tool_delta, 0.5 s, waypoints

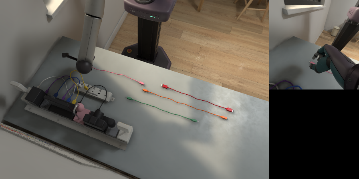R -331 934 632, -46 87 16, 27 -4 96, 7, tips 15 31 124, 15 63 126, 6 43 74, -10 40 66, -21 39 59. Base. Camera 1797, -1 90 43, 100 1 0

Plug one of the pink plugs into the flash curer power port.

R487502526495507517499t500500500i500500499m500500500r500500499l500500500
